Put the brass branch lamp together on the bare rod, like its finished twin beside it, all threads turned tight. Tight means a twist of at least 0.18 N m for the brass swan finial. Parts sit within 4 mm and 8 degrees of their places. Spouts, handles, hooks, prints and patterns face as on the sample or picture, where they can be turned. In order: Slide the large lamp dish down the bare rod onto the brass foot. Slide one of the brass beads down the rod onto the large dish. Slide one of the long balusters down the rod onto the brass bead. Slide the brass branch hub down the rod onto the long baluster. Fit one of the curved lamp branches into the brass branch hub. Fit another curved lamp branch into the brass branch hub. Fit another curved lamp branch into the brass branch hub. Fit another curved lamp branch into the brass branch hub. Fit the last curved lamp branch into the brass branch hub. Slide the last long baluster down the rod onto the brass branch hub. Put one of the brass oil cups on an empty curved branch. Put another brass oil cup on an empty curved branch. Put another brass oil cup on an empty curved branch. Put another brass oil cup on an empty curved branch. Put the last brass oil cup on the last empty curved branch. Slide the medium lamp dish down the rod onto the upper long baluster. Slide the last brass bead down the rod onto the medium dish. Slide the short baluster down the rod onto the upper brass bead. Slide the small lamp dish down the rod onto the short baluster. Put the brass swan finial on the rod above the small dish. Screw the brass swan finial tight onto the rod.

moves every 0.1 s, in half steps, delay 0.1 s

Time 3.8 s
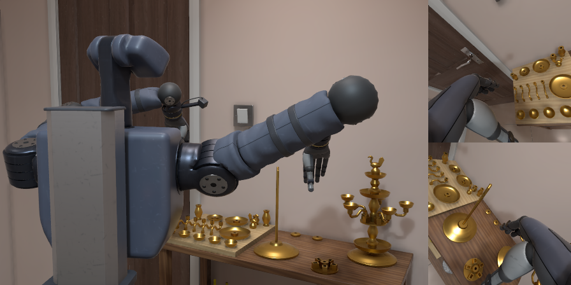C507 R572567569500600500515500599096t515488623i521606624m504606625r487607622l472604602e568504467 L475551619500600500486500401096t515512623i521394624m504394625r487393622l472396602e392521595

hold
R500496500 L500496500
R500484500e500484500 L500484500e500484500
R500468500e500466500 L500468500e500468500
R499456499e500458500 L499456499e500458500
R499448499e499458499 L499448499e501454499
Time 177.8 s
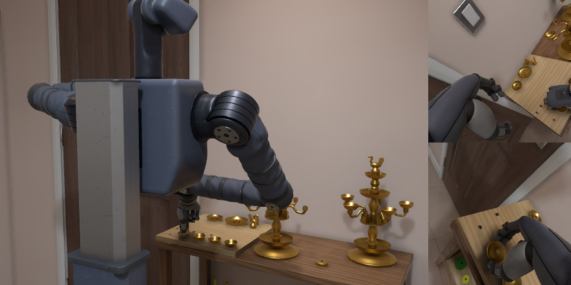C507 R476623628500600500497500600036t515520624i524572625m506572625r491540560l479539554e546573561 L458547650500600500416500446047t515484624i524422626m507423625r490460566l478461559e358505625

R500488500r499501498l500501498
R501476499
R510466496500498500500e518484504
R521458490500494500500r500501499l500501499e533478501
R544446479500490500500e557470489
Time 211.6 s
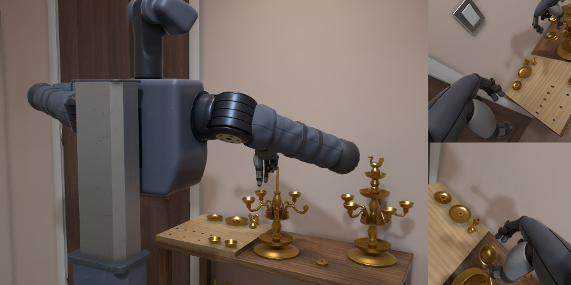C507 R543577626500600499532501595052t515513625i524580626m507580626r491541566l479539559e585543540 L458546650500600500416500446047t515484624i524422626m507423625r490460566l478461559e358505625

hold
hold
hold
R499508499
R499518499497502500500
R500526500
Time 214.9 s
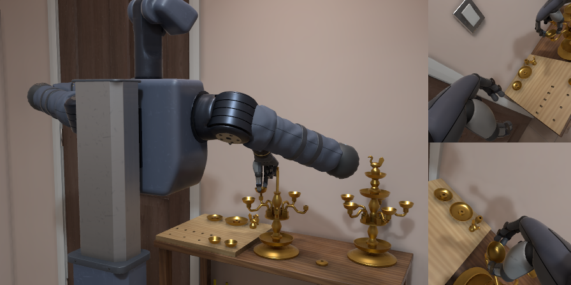C507 R543581626500600500532500595037t515520624i524572625m507572625r490541557l478541552e585545539 L458546650500600500416500446047t515484624i524422626m507423625r490460566l478461559e358505625

R510464504499500501500
R508482503497500500500
R504498501
hold
hold
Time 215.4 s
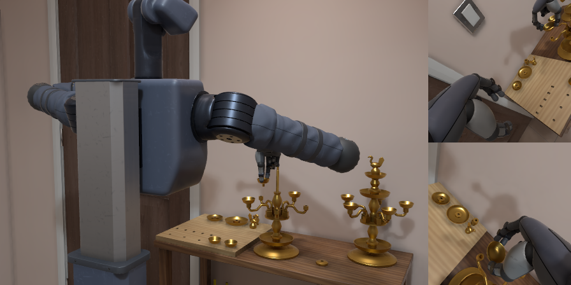C507 R545574626499600498532502595037t515520624i524572625m507572625r490542556l478542551e585542541 L458546650500600500416500446047t515484624i524422626m507423625r490460566l478461559e358505625

hold
R494508497501500501500
R490518496
R492528497e500506494
R494534497
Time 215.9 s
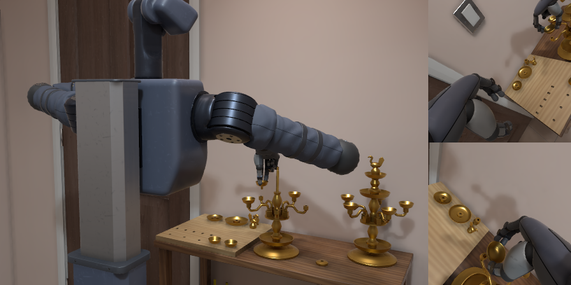C507 R543577626499600498532502595037t515520624i524572625m507572625r490542556l478542551e585543540 L458546650500600500416500446047t515484624i524422626m507423625r490460566l478461559e358505625

R499528499
R501518499
R501512499
R500512500
hold
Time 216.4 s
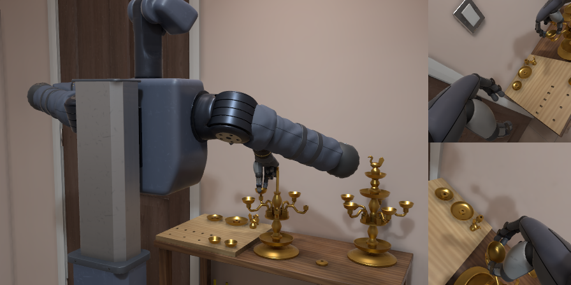C507 R543583626499600498532502595037t515520624i524572625m507572625r490542556l478542551e585545539 L458546650500600500416500446047t515484624i524422626m507423625r490460566l478461559e358505625

hold
hold
hold
hold
R500498497
hold
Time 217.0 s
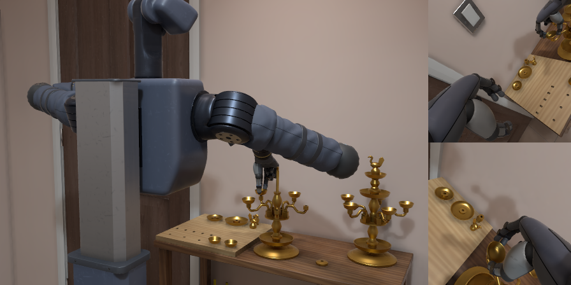C507 R543583626499600498532502595037t515520624i524572625m507572625r490542556l478542551e585545539 L458546650500600500416500446047t515484624i524422626m507423625r490460566l478461559e358505625

hold
hold
R500506500
R500512500
hold
Rt502510498r500501500
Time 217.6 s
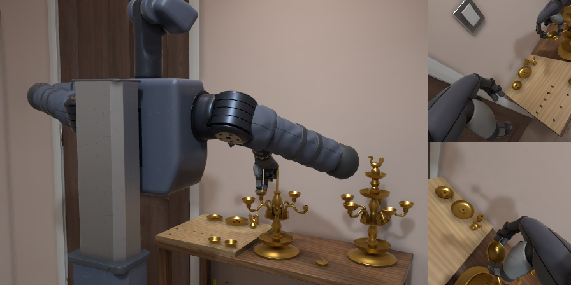C507 R543585625499600498532502595037t515520624i524572625m507572625r490542556l478542551e585546539 L458546650500600500416500446047t515484624i524422626m507423625r490460566l478461559e358505625

hold
hold
Rt500505499i500498499m500498499
Rt499500500i500499500m500499500
R501500499t499498500i500501500m500502500r500499500
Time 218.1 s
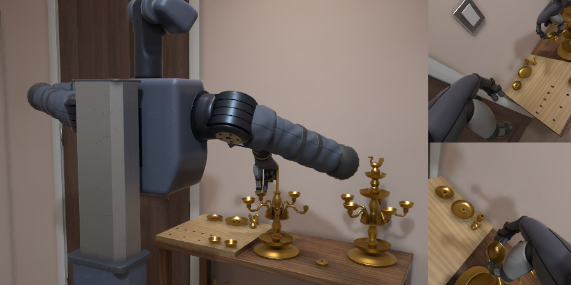C507 R543585625499600498532502595037t516520624i524572625m507572625r490543556l478542551e585546539 L458546650500600500416500446047t515484624i524422626m507423625r490460566l478461559e358505625

Rt500497500i500503500m500503500
Rt500497500i500504500m500504500
Rt500494500i500507500m500507500r500499502l500499501
Rt500496500r500499504l500500503
Rl500499503
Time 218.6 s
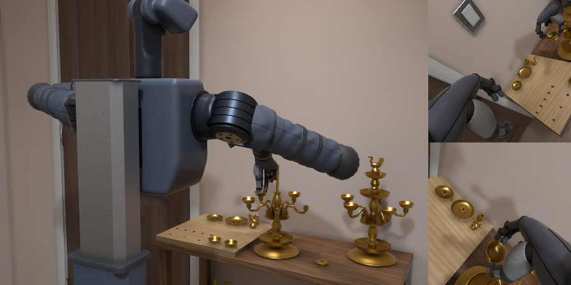C507 R543585625499600498532502595050t515514624i524579626m507579625r490541557l478541552e585546538 L458546650500600500416500446047t515484624i524422626m507423625r490460566l478461559e358505625

Rr500499506l501497504
Ri499500500l501498505
R500494500r500500504
R500482500r500500502
R490478501r500500502l500500501
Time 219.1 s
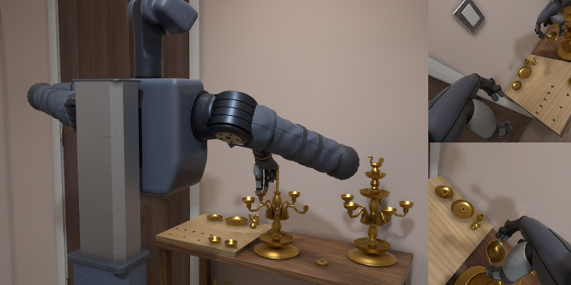C507 R543584625499600498532502595053t515513624i523581625m507581625r490540565l479539558e585545539 L458546650500600500416500446047t515484624i524422626m507423625r490460566l478461559e358505625

R473484504500498500500
R449500506500494500500t500499500i500501500
R425520501500490500500
R414544484501486499500m500501500
R415564463501486499500e479540504
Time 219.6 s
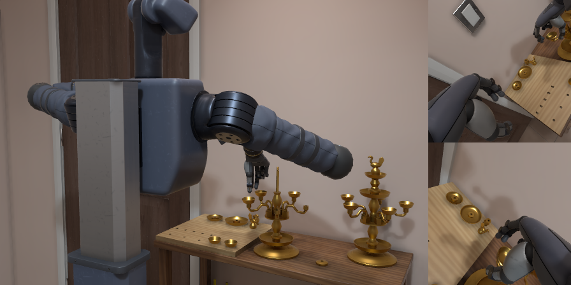C507 R532583626499600498528502596054t515512624i523581625m507581625r490540566l478539559e581548545 L458546650500600500416500446047t515484624i524422626m507423625r490460566l478461559e358505625

R421580452503488500500i500501500e477546494
R427588455503490500500
R429588463500492500500
R436580473500494500500
R451562482500494500500
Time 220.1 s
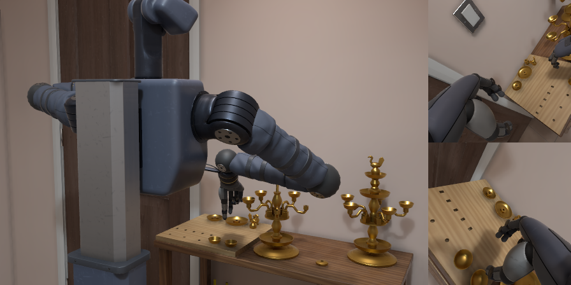C507 R511605615500600500518500598055t515512624i523582625m507582625r490540566l478539559e573561544 L458546649500600500416500446047t515484624i524422626m507423625r490460566l478461559e358505625

R467540487
R484522493
R494508497
hold
hold
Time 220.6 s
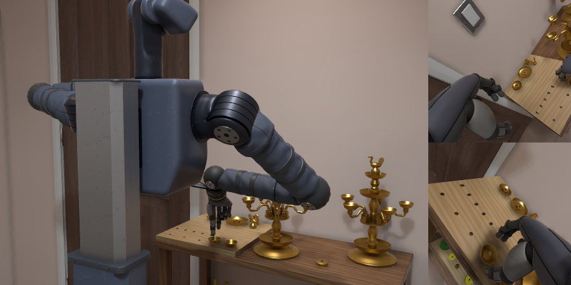C507 R503615612500600500515500599055t515512624i523582625m507582625r490540566l478539559e568568544 L458546650500600500416500446047t515484624i524422626m507423625r490460566l478461559e358505625

R500508500e501498501
R499518501
R500526503
R500530500
R501526499
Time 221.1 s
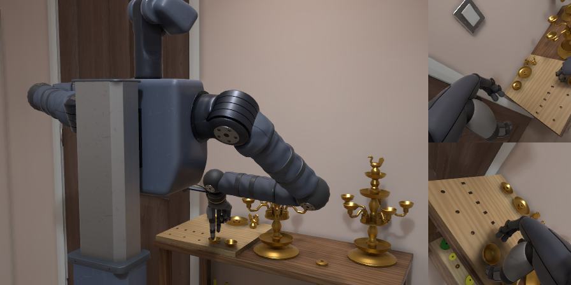C507 R503618613500600500515500599055t515512624i523582625m507582625r490540566l478539559e567569544 L458546650500600500416500446047t515484624i524422626m507423625r490460566l478461559e358505625

R500518500
R500508500
hold
hold
Rt500509500i500492500m500491500
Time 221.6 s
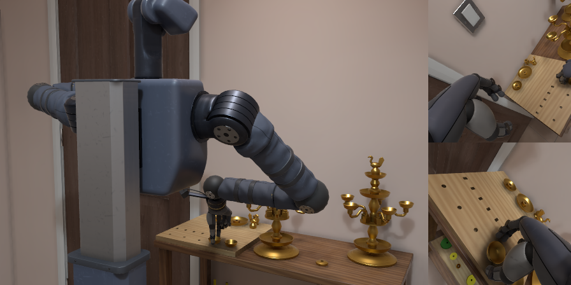C507 R503623613500600500515500599055t515512624i523582625m507582625r490540566l478539559e567570543 L458546650500600500416500446047t515484624i524422626m507423625r490460566l478461559e358505625

Rt500503500i500499500m499499500
Rt500507499i500497499m499497499r500500498l501500499
Rt500504500i500495500m500495500r499500500l501500501
Ri500495500m500495500
Rt500498500i500496500m500495500r500500501l500500501
